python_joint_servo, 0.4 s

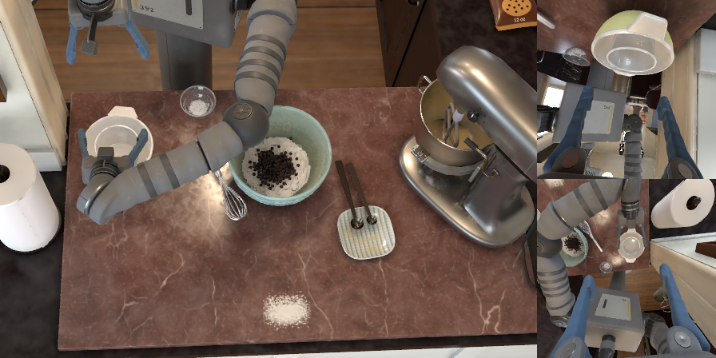R joints 158 1 -125 60 -69 135 155, 416 0 1420, 0 0 -100, 37 -93 0, 124. L joints 97 10 -103 62 -72 132 -157, 436 -22 1089, -81 -25 -53, 29 -96 0, 124. Camera 1191 450 2782, -41 -6 -91, -26 96 6
right.servo_j([2.753, 0.013, -2.186, 1.050, -1.213, 2.353, 2.705])
right.gripper.move(0.124)
left.servo_j([1.700, 0.178, -1.803, 1.087, -1.259, 2.309, -2.741])
left.gripper.move(0.124)

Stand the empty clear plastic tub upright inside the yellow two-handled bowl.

left.servo_j([1.746, 0.142, -1.840, 0.990, -1.295, 2.439, -2.859])
